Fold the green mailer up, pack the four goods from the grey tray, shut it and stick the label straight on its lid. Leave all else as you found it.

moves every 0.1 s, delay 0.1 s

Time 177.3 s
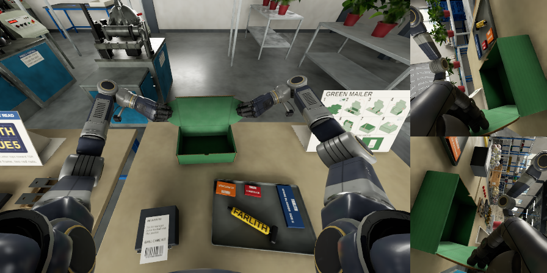C550 R545604374431557544445497416001t515535623i522548625m504555625r488560621l473556609e598578300 L459605370565557550437502578004t515467623i521451623m504445626r487441621l473444609e411594295 E500550

Rr500498500 Lt501486495i500506498m501511495r500502500l500501500
Lt502483494i500507497l500502499
Rl500498500 Lt502480492i499508496m501512494r500502499
Lt502477491i499509496r501503499
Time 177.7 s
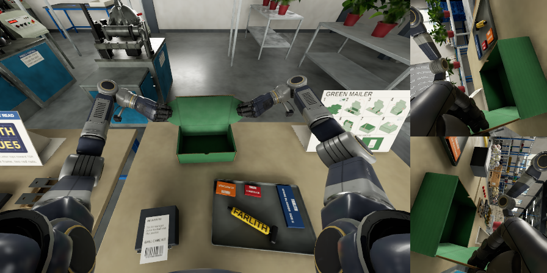C550 R545604374431557544445497416000t515535623i521547625m504553624r488557621l473555609e598578300 L459605370565557550438502578001t515465623i521452623m503446626r487443621l473445609e411594295 E500550

Rm500492496r500498500 Lt503475489i499510495m502513493
Lt503474489i499512495m502515493
Li499513494l501501500
Rr500498500l500498499
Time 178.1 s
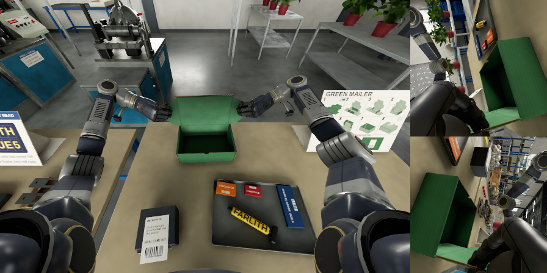C550 R545604374431557544445497416000t515535623i521547625m504552624r488556621l473554609e598578301 L459605370565557550438502578000t515464623i521452623m506447626r488444621l473445609e411594295 E500550

hold
hold
Rt504527488r500498499
hold
R501499499
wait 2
R500499492500508500500 L502500492500492500500
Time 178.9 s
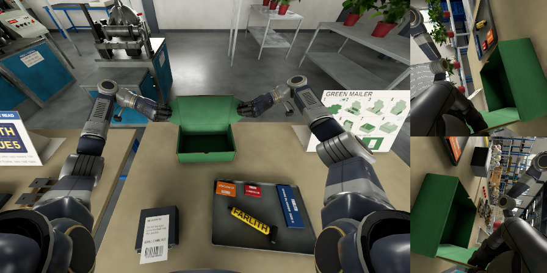C550 R545604374431557544445498416000t515535623i521547625m503552624r488554621l472553609e597578301 L459605370565557550438502578000t514465623i518453623m506449626r488445621l473446609e411594295 E500550

R498499484500516500500 L504500485500484500500
R496499479500520500500 L507499480500480500500t505473489i501513494l499500500e494533465
R493499479500522501500 L510499480500478500500e498532463
R488500480500524501500 L513500482500476499500e504531465
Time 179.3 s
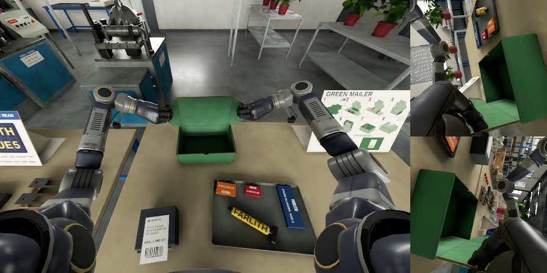C550 R544604370440558556431498428000t514535623i521547625m503552624r487554621l473553609e606585289 L461605366554558561424502565000t514465623i519453623m506449626r488445621l473446609e409603285 E500550

R484500482500524501500 L516500484500476499500
R482499485500523501500 L519500487500477499500t505473488i498511494l501501500
R479499488500523501500e509505479 L521500490500477499500
R477500491500523500500 L522500493500477500500
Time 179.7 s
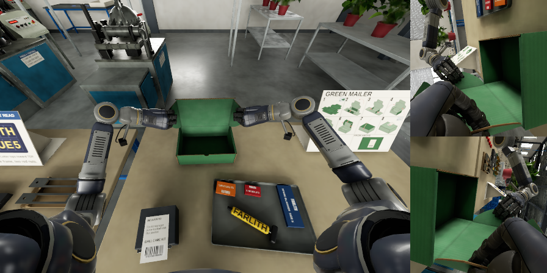C550 R539605363466557575408498460000t515536623i521547625m503550624r488553620l473552608e614594272 L467605360527558577405502531000t515464623i520453624m506450625r488446620l473446609e414618270 E500550

R477500494500523500500 L523500496500477500500t504474489i500514493r500501500l499500500
R477499497500522501500t503526489m501496498l500501501 L524500500501478500500
R476499499500521501500 L522499503501479500500t503476490i500516492m499509494
R476499503500521500500 L521499506500479499500
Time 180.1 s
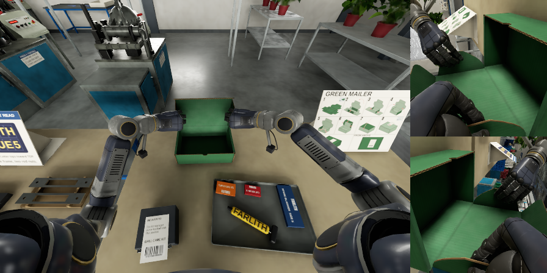C550 R532605362490558581401498490000t516536623i521548625m504550623r488553620l473552608e615591273 L474605359502557582400502501000t516463623i519451624m506451625r488447620l473447609e420622268 E500550

R477499507501521500500t502525489i498479489l500499500 L520500509500478499500
R485499507501515500500 L514500507501485500500
R500500498500498500500 L500501498501502500500
R513500491500483499500e525481483 L488501490500517500500
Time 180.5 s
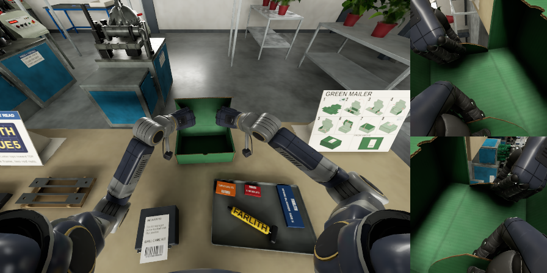C550 R525604365513557581402497518000t516536623i521548625m504549623r488553620l473552609e606598281 L480604363479557579404503472000t518463623i521450625m506452624r488447620l473446609e427622272 E500550

R519500490500478499500e526482477 L483501488500523501500
R520500494500478500500e514495480 L481501491500524501500
R521500498500477500500t501524490l500499500e504505487 L479501495499524500500
R519499500500479500500 L480500498499521500500
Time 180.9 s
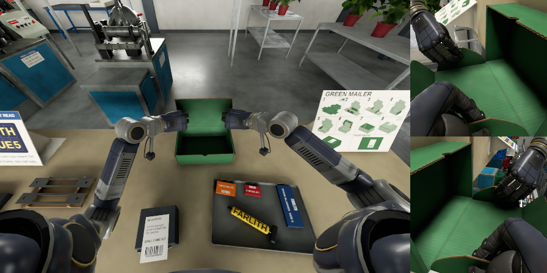C550 R532605362488557581401497487000t516537623i521548625m504550624r488553620l473552609e615594271 L473605359505557582400502504000t517463623i521450625m507451624r488447620l473446609e418621267 E500550

R511499500500487500500 L488500500500512500500
hold
R500499499 Lt501480492i498515493m498508496
Rl501498499 Lt501479491i498515492
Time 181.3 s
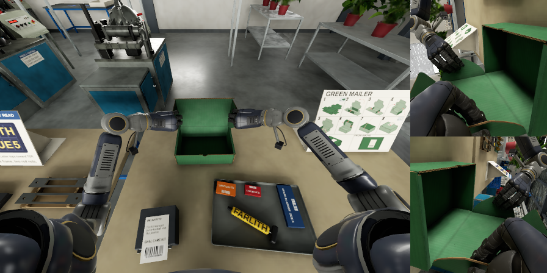C550 R535604361475557578404497471000t515536623i521548625m504550624r488553620l473552609e614595270 L470604358517557580402503519000t517463623i521451624m507451624r488447620l473446609e415619268 E500550

Lt500485495i498511494m499506497
Lm500503499
Li499512494
R500500499 L499500499i502514493
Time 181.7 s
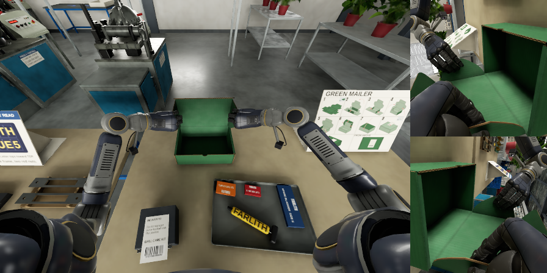C550 R535604362475557578404497471000t515536623i521548625m504550624r488553620l473551609e614594271 L470605359517557580402502519000t515464623i518451624m504451625r488447620l473446609e415619268 E500550

Lt502483494i502517493m501506498
hold
Lt502482494i500515493
Lt502477491i499515492m500506497
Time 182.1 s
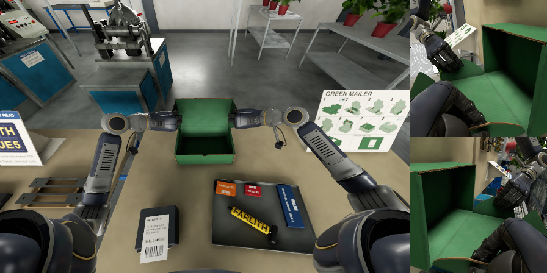C550 R535604362475557578404497471000t515536623i521548625m504550624r488553620l473551609e614594271 L470605359517557580402502519000t515465624i520453624m504452625r488447620l473446609e415619268 E500550

Rt501521492i498480490m500497499 Li499514493
Rt500510497i499491496m500499499l500499500 Lt501489497i499506498m500502499
Rt500499500i500501500m500501500l500501500 Lt500501500i500499500m501500500
Rt500499500i500502501m500502500r500502500l500502500 Lt500502500i501499500m501498500r500498500l500498500
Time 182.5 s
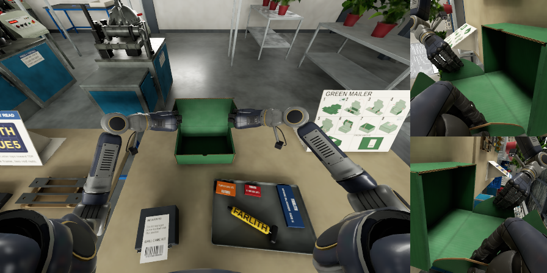C550 R536604362475557578404497471000t515535623i521548625m504550624r488553620l473551609e614594271 L470605359517557580402502519000t515465624i520452625m503451626r488447620l473446609e415619268 E500550

Rt500498499i500503500m500503500r500504500l499504500 Lt500503500i500497500m501497500r500496500l500496500
Rt500497500i500504500m500504500r500505500l500504500 Lt500502500i500499499m500495500r500495500l500495500
Rt500490500i500515500m500512501r500509501l499512500 Lt501508500i501482500m500490499r500491501l499490500
R499499499t500489501m500511501r500509501l500512500 Lt501509500i501478501m500485501r500491501l499489500
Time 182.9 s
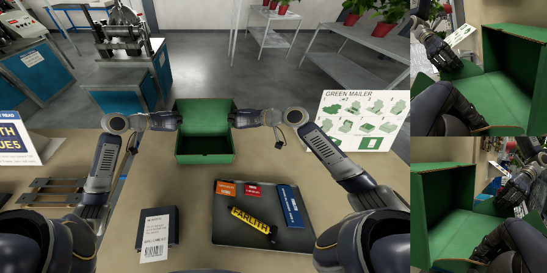C550 R536604362475557578404497471006t515532623i521552625m504554624r488557620l473556609e614594271 L470605359517557580402502519005t514471624i520454624m504447625r488442620l473442609e415619268 E500550

Rt500492501m500509501r500507501 Li500482500m500488500r499493501l500492500
Rt500498501l500505500 L500499499t500502500i500492500l500496500
Lt500499500i500499501
Li500501500
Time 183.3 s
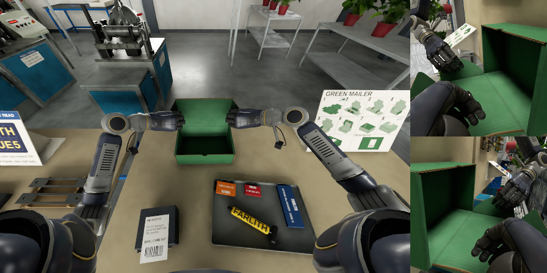C550 R535604362475557578404497471027t515523624i521565625m504565625r488565621l472568609e614594271 L470605359517557580402503519029t515478625i521433625m504434625r487434621l472432609e415619268 E500550

Li500501500
R503500489 L498499489500501500500
R507500476500499500500t500501500r500501501 L495500475t500498500
R509499467e507506471 L494500466500501500500
R509499465500499500500e507505469 L494499464500501500500t500499500
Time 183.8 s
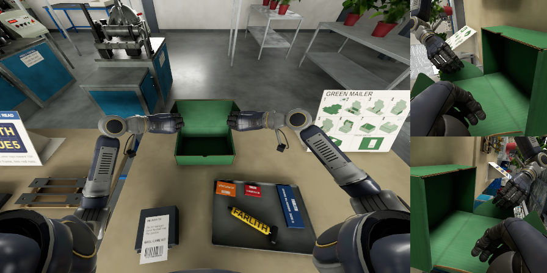C550 R537605357475557578404497471027t515523625i521565625m504565625r488566621l472568609e615596266 L469605353518557580402503520028t515477625i521434625m504434625r487434621l472432609e416621264 E500550

R506500475e504504479 L495499475500501500500t500499500
Re501502492 Lt500497500
R500501500t500502500 L499501500t500496500
Rt500504500
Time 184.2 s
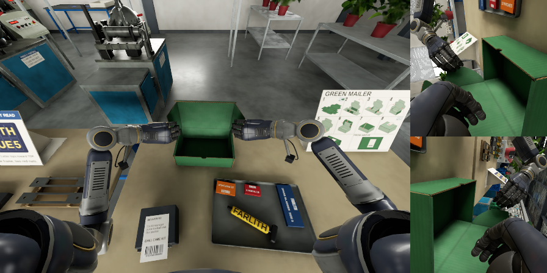C550 R540605348474557578405497470027t515524625i521565625m504565625r488567622l472568609e617598257 L467605344519557580402503521026t515475625i521434625m504434625r487434621l472432609e419625257 E500550

hold
B495500500
L500499498 B482500500
R500498497 B467499500
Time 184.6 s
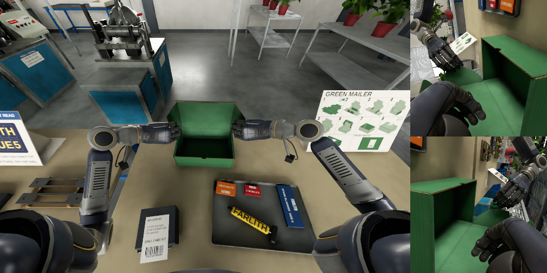C550 R539605347474557578405497470023t515527625i521565625m504565625r488567622l472568609e617598256 L467605344519557580402503521023t515472625i521434625m504434625r487434621l472432609e419625256 E500550

B454499499
B446499499
B444499499
B447499499
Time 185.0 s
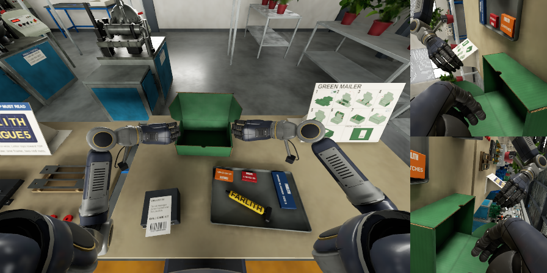C550 R540605347474557578405497470023t515528625i521565625m504565625r488567622l472568609e617598256 L467605343519557580402502521023t515472625i521434625m504434625r487434621l472432609e420625256 E500550

B455499499
B468500500
B484500500
hold
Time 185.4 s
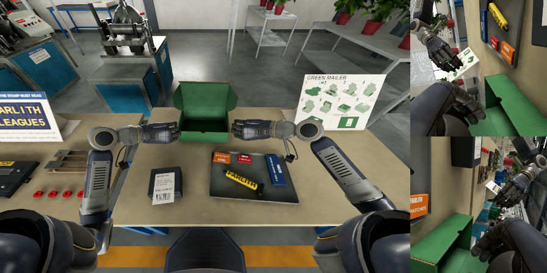C550 R539605348474557578405497470023t515528625i521565625m504565625r488567622l472568609e617598259 L467605345519557580402502521023t515472625i521434625m504434625r487434621l472432609e419625258 E500550

hold
hold
hold
hold
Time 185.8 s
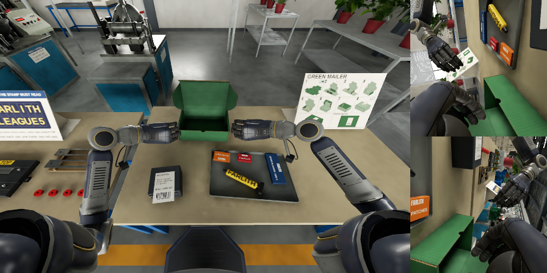C550 R540605347474557578405497470023t515528625i521565625m504565625r488567622l472568609e617598256 L467606344519557580402503521023t515472625i521434625m504434625r487434621l472432609e419625256 E500550

hold
hold
hold
hold
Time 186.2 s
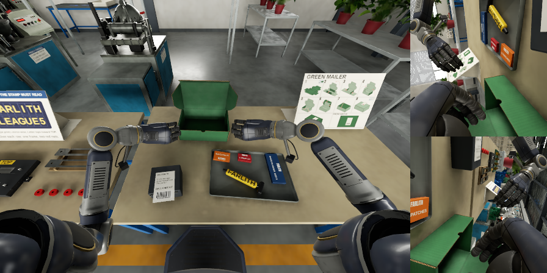C550 R540605347474557578405497470023t515528625i521565625m504565625r488567622l472568609e617598257 L467605344519557580402503521023t515472625i521434625m504434625r487434621l472432609e419625257 E500550

R500500496499499499500i500501500m500501501l500501500 L498499498499499499500t500501500i500499500m500499500r500499500l500499500
R501506485493493492500t500491500i500509500m500509501r500509500l500509500 L489495497492496495500t500509500i500490500m500491500r500490500l500490500
R502513474486486484500t500489500i500511500m500511500r500510500l500511500 L480491496485492491500t500513500i500486500m500487500r500489500l501489500
R502516469483483481500r500509500 L475490496481490489500i500489500r500489500l501491500
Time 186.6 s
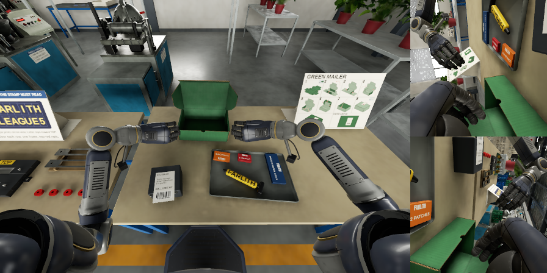C550 R540607343474565571407503463032t515523625i521570626m504571626r488571622l472573609e620592261 L464604343518563576402509516033t515477625i521429625m504429625r487429622l472426609e417623258 E500550

R502517468482483480500e508463527 L475490496480490488500l500494500
R502517468482483480500 L475490496481490488500
R502517468482483480500 L475490496481490489500
R501517468482483480500 L475491496481490489500
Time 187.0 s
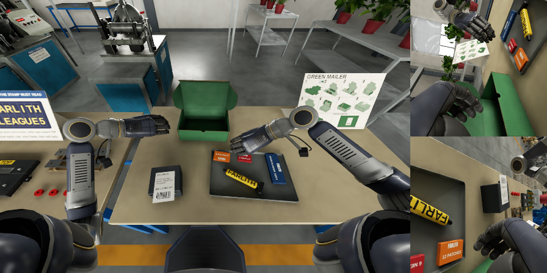C550 R541615330480585549420514441045t515517625i521576625m504577625r488577622l472579609e622580269 L455601341520577560404526499049t515485625i521421625m504421625r487421621l473419609e413620260 E500550

R501518468483483480500e487478535 L475491496481490489500
R500518468483483481500e483481535 L474491496481490488500
R500517470483485482500 L474491496481490488500
R500510481489490488500 L475492496481491489500
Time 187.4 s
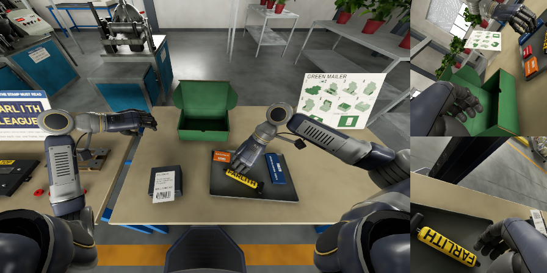C550 R543623316498598522443517419045t515517625i521576625m504577625r488577622l472579609e616571284 L444598339527588540411539475049t515485625i521421625m504421625r487421621l473418609e407616262 E500550

L477492496482491490500
L486494497489494494500e490492500
R501500499 L496497498496498498500
hold
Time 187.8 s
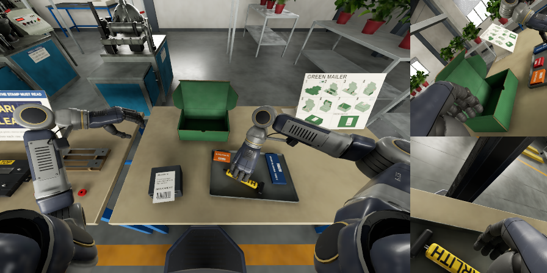C550 R543626310507599512453514413045t515517625i521577625m504577625r488577622l472579609e613570289 L435595337536591522422542455049t515485625i521421625m504421625r487421621l473418609e403612262 E500550

hold
hold
L500500499
R500508499498500502500
R499523500493500504500
